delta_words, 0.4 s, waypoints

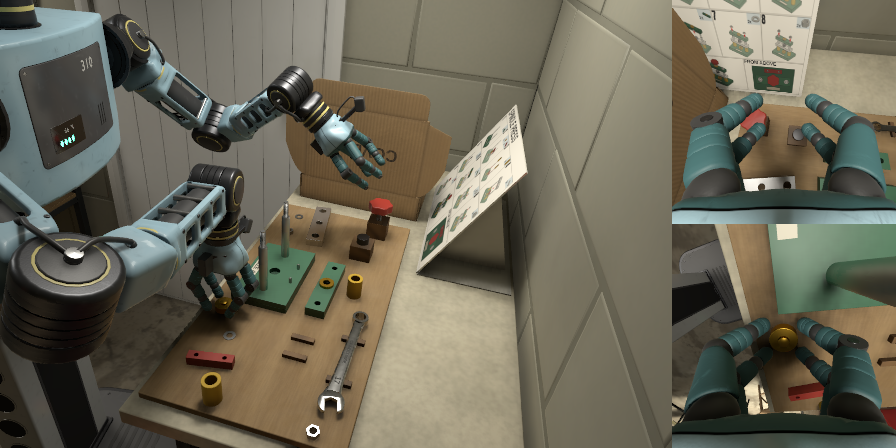R -154 556 627, 0 100 0, 94 0 -35, 27, tips 19 -22 131, 19 21 131, -19 21 131, -19 -21 131. L 99 399 856, 75 64 -14, -18 0 -98, 42, tips 19 29 131, 19 -29 131, -19 -29 131, -19 29 131. Base. Camera 1443, 4 52 85, 100 -7 0

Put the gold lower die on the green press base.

R down 1 tipaway 0 close 8t500505500i500495500m500495500r500505500 L open 1t500500500i500501500m500501500r500501500 B500500500
